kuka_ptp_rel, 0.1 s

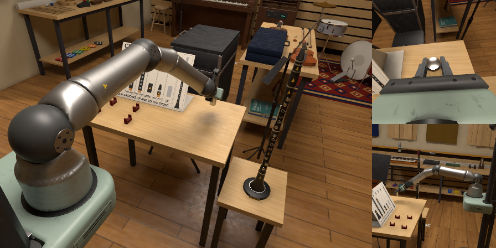R joints -1 79 -28 57 -57 -23 76, 877 -139 856, 81 0 -58, 0 -100 0, 32. Torso joints 589. Base. Camera -228 -403 1467, 77 28 -58, 38 -92 6

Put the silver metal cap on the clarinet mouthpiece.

PTP_REL {A1 0.20, A2 -2.22, A3 -0.12, A4 2.24, A5 -0.40, A6 0.13, A7 0.23}
GRIP(21.9)
